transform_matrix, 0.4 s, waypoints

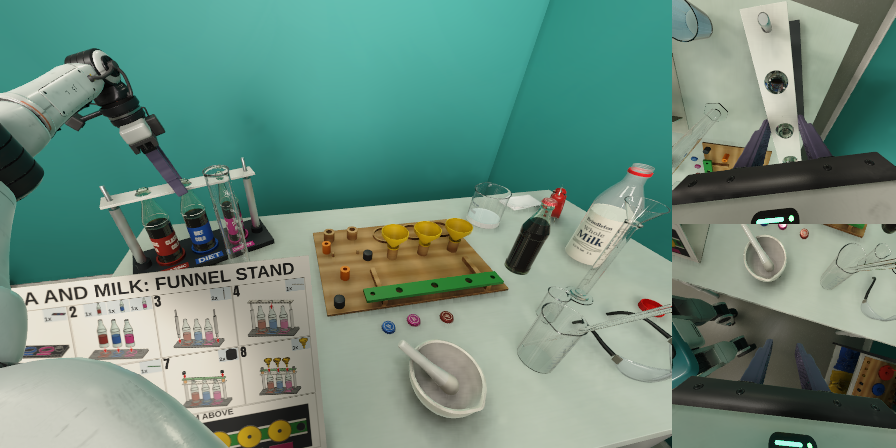R 377 -190 197, 12 17 -98, 81 -59 0, 42. L 409 722 215, 24 -10 -97, 37 93 0, 49. Base. Head 36 35. Camera 141 52 528, 66 48 -57, 59 -81 0
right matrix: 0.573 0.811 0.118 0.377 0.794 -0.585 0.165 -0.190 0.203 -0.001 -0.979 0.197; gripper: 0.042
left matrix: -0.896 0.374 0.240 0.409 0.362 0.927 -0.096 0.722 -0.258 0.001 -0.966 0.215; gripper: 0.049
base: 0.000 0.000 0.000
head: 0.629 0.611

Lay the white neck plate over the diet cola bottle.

right matrix: 0.573 0.811 0.118 0.377 0.794 -0.586 0.165 -0.190 0.203 -0.001 -0.979 0.197
left matrix: -0.895 0.375 0.241 0.409 0.362 0.927 -0.095 0.721 -0.259 0.002 -0.966 0.201; gripper: 0.062
